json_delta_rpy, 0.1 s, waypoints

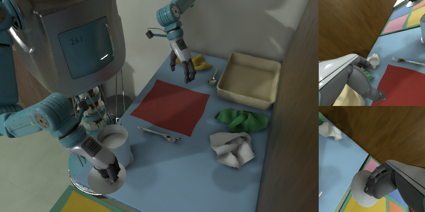R 542 -249 992, 0 0 -100, 97 24 0, 16, tips 16 31 124, 21 63 125, 4 60 125. L 401 214 1003, 0 0 -100, -99 17 0, 76, tips 15 -1 124, 21 -93 125, 4 -92 125. Base. Camera 889 -395 1582, -50 51 -70, 71 70 0

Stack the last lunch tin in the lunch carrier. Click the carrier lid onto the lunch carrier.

{"right": {"position": {"x": -70.3, "y": 57.0, "z": 10.0}, "rotation": {"roll": 0.2, "pitch": -0.1, "yaw": 15.5}, "grip": 0.02, "thumb": {"thumb_x": 2.2, "thumb_y": 16.8, "thumb_z": -5.0}, "index": {"index_x": -1.0, "index_y": -10.8, "index_z": -3.5}, "middle": {"middle_x": 0.1, "middle_y": -3.1, "middle_z": -0.9}}, "left": {"position": {"x": 0.6, "y": -0.2, "z": 0.1}, "rotation": {"roll": 0.1, "pitch": 0.1, "yaw": -0.3}, "thumb": {"thumb_x": 0.2, "thumb_y": 0.0, "thumb_z": -0.3}, "index": {"index_x": -0.1, "index_y": 0.3, "index_z": -0.1}, "middle": {"middle_x": 0.0, "middle_y": 0.5, "middle_z": 0.0}}}
